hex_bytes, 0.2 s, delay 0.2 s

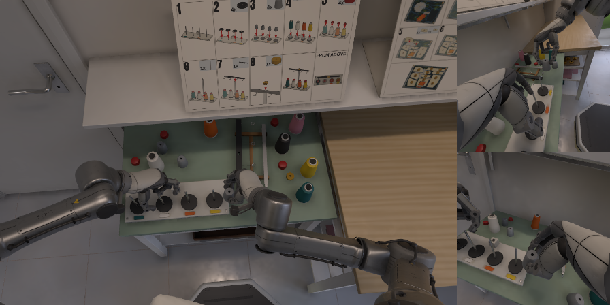R 0 995 318, -41 91 -3, -7 0 100, 25, tips 15 29 134, 25 70 136, 7 71 135, -11 46 60. L -191 981 288, 22 94 -27, -77 0 -64, 39, tips 13 -13 128, 16 -89 129, 7 -47 80, -11 -44 71. Base. Camera 1884, 0 91 41, 100 0 0

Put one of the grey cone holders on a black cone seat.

8B0855857800800800E668008008008008008008008008008008008007FC8038008008008009EF800800800800800800800800800800800800800800800
